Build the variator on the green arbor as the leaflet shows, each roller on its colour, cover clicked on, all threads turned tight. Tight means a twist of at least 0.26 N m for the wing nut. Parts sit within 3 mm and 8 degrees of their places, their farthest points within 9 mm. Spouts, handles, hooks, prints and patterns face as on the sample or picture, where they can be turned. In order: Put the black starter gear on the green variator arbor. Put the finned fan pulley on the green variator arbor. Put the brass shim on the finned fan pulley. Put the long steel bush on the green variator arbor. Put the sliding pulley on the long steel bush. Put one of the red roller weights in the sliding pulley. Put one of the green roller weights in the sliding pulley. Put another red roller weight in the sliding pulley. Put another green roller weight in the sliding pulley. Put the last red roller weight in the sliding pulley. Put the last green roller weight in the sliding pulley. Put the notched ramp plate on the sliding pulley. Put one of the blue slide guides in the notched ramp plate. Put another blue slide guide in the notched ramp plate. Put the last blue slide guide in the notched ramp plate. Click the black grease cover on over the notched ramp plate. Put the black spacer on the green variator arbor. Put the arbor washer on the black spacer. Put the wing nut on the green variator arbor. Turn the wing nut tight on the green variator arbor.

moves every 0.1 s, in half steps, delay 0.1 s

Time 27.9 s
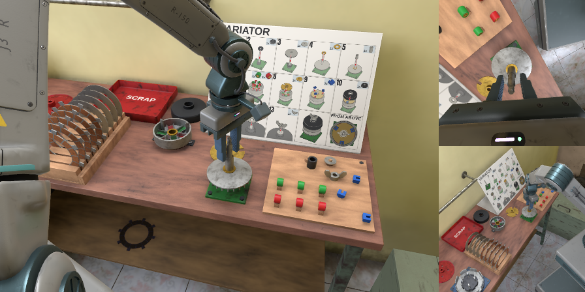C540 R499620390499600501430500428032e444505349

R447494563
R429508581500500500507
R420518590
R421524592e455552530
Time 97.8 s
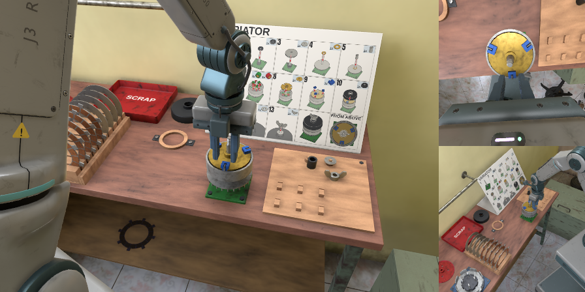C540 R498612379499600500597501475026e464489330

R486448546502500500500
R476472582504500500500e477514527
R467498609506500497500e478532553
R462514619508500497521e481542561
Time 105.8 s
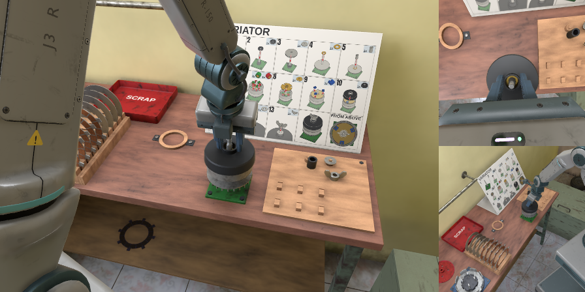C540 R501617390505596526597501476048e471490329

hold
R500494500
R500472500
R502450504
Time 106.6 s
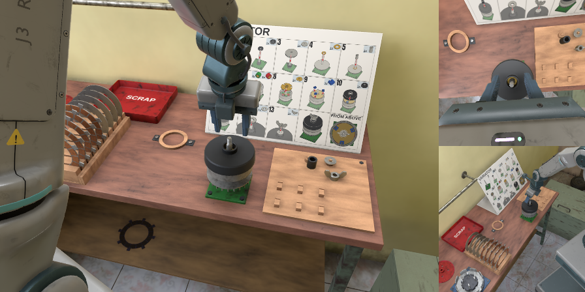C540 R504606395505597525598501478048e468489328

R613524518486470502500
R620538509482464502500
R620550507480462500500
R616558512482462498500
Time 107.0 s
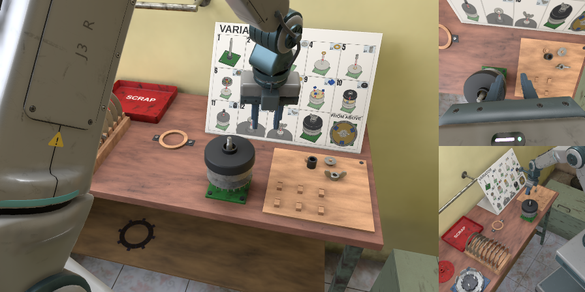C540 R527612399499599514600501500034e485502338

R611568517483464496500
R599572518485470496500
R570572516492480497500
R541560509496488499500
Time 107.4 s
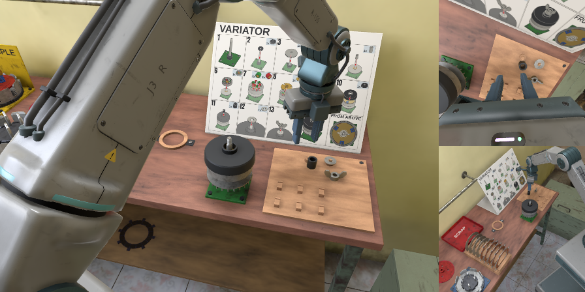C540 R548626402498600502597501524034e499522347

R517534504
hold
R500500502
hold
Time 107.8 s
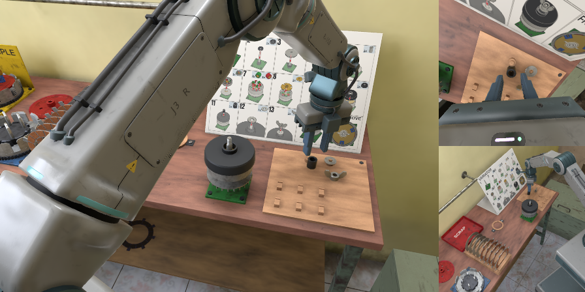C540 R552632403499600501596501527034e501526348

R500502500
R500514500e495508509
R500528500500500498500
R500538502
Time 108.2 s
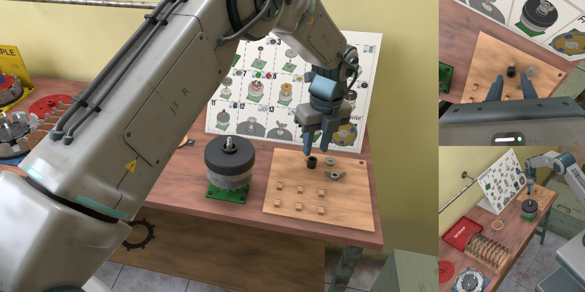C540 R552634403499600501596501527034e501528350

R500534500
R500522500
R498512500500500500478
hold
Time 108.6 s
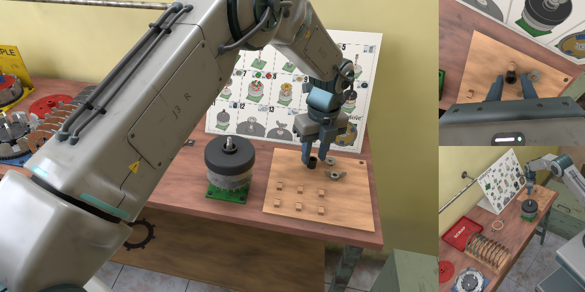C540 R552640403500600501596500527033e502531351

R500502500
hold
hold
R500478500
R496452499
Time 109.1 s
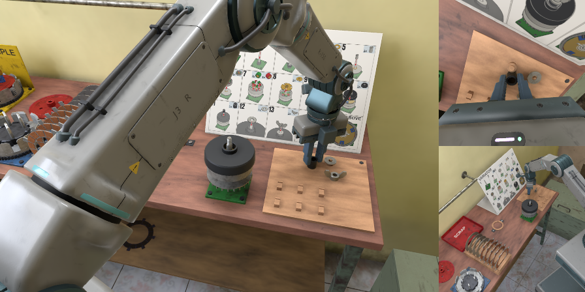C540 R552639403499600501596500527021e501530351

R479424495502498500500
R458414487500494500500
R435410482500490500500
R417418478498486500500
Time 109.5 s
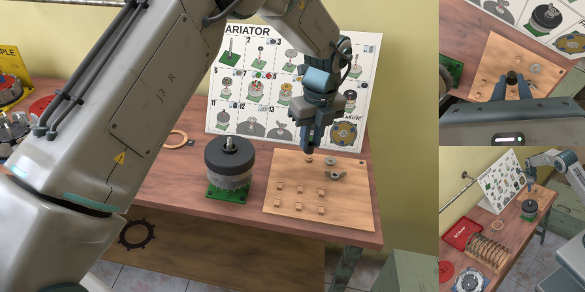C540 R544623401500600501595500531021e494515346

R404426475498482500500
R400434472498482500500
R398440472498482502500
R394448471498482502500
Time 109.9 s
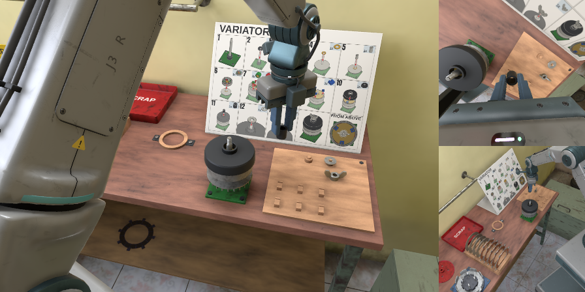C540 R524608395500600501591499542021e481499337

R392458471500484502500
R398468472500488500500
R421488479
R446506486498496500500
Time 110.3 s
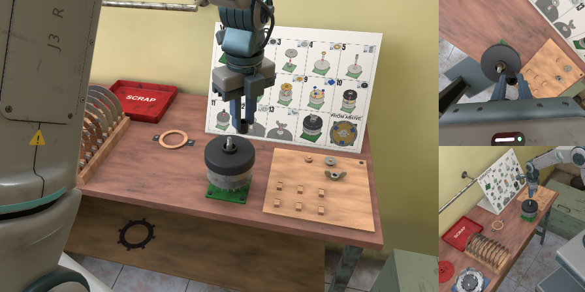C540 R504602389500600501586499550021e471489328

R475510493
hold
hold
hold
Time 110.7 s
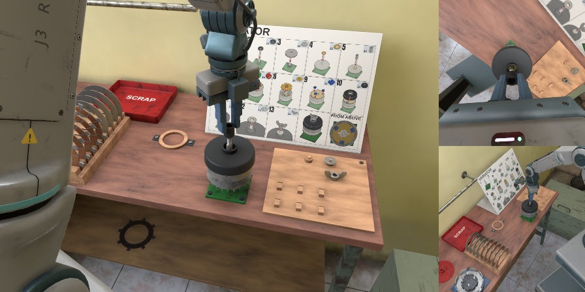C540 R500603389500600500586500551021e469488327

R500516500
R500530500
R500542500
R500544500e503518526
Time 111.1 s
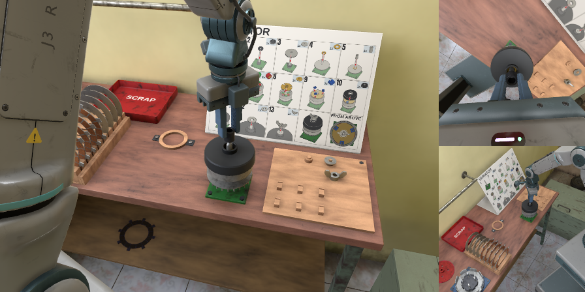C540 R500608389500600500586500551021e471490330

R500540500e503518524
R500530500e504514518
R500516500e503508510
R500506500
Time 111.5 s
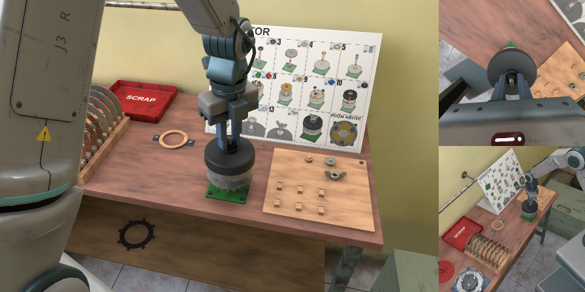C540 R500615388500600500586500551021e471493334

hold
hold
R500504500500500500512
hold
hold
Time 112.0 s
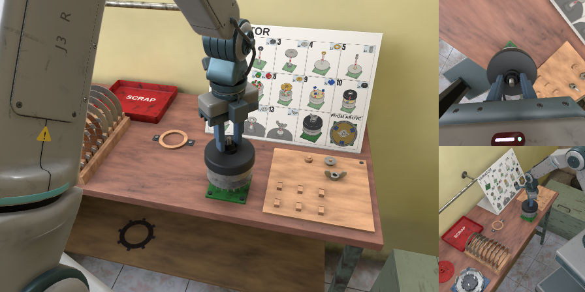C540 R500615388500600500586500551033e471493334

hold
R500486500
R500462500
R510446503
R525452505
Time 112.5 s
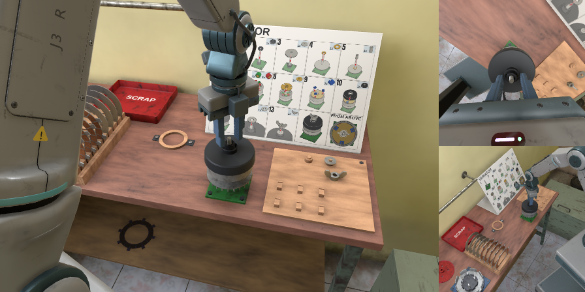C540 R501609389500600500586500551033e470491331

R554476514500496500500
R587502522500492502500
R608522527500490502509
R617534530500488500500
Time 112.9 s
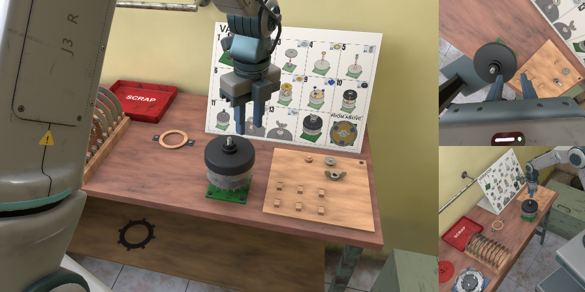C540 R517607393499600501584500555033e479495334

R614542528500484498500
R614548528500484500500
R612554527502484500500
R608558527502484500500
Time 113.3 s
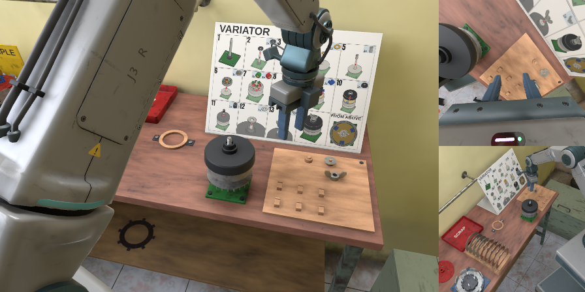C540 R540617399499600500577501564042e495510341

R604564526502486498500
R598572524502488500500
R579572521502490500500
R554564514
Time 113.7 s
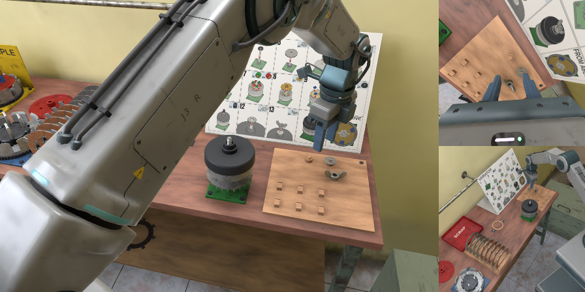C540 R561631404498600501571500570042e509531345

R525544509500498498500
R509522505
hold
hold
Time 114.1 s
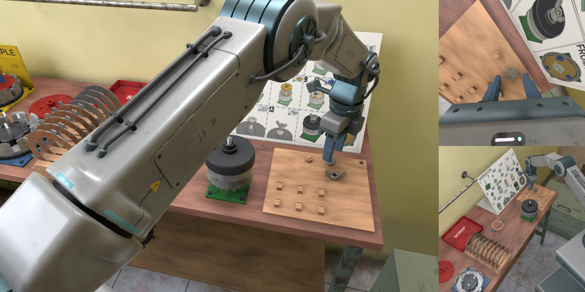C540 R564637405499600501570500571042e511537347

hold
R498514500
R498530500
R498538500e499522508
R500532500e497518506
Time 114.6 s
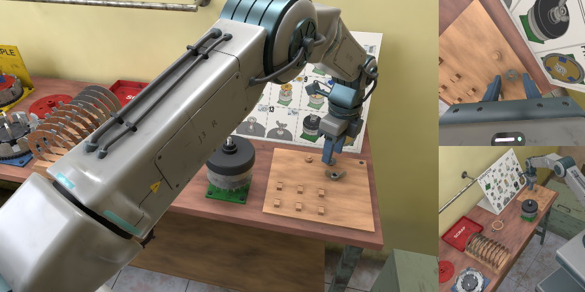C540 R564641405499600501571500571042e512540348

R500520500502498500500
R502512498500498500476
R500506498500500500500
R502504500
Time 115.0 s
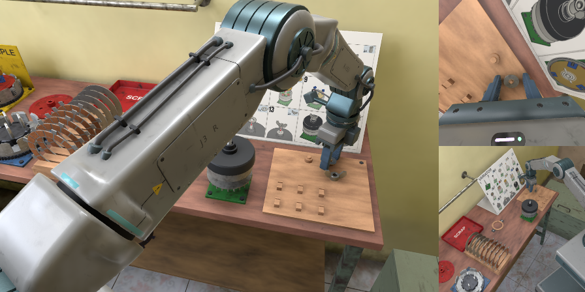C540 R563644405499600501570500571028e512542348

hold
hold
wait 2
R502480500
R496456500
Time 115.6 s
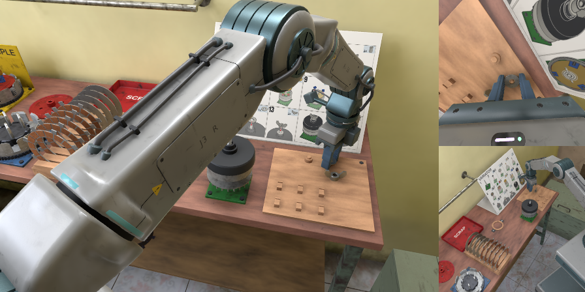C540 R564644405499600501570500571028e512541348

R475434495500498500500
R450428488500494500500
R427426481500492500500
R410428477498490500500
